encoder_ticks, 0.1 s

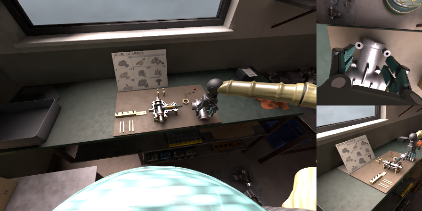R joints 95 61 65 112 84 70 -122, 661 -333 43, 0 0 -100, 11 99 0, 82. Torso joints 710. Base. Head -2 49. Camera 129 -4 736, 66 -2 -75, -3 -100 0
3128,2739,2783,3318,3008,2841,658,82,710,0,0,2048,2028,2603

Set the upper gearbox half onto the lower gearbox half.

3122,2737,2778,3315,3001,2831,660,82,711,0,0,2048,2028,2603
